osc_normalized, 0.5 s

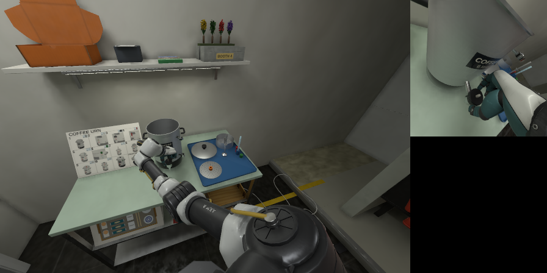R 631 -344 139, 2 0 -100, 29 -96 1, 28, tips 17 17 125, 14 76 125, 6 45 69, -10 41 63, -22 40 57. Base. Head -46 35. Camera 62 -67 747, 56 -59 -58, -72 -69 1

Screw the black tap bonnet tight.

[0.000, 0.000, 0.000, 0.000, 0.000, 0.000, 0.79, -0.105, 0.087, -0.005, 0.108, -0.083, -0.005, 0.000, 0.000, 0.000, 0.000, 0.000, 0.000, 0.000, 0.000, 0.000, 0.000, 0.000, 0.000, 0.000, 0.000]
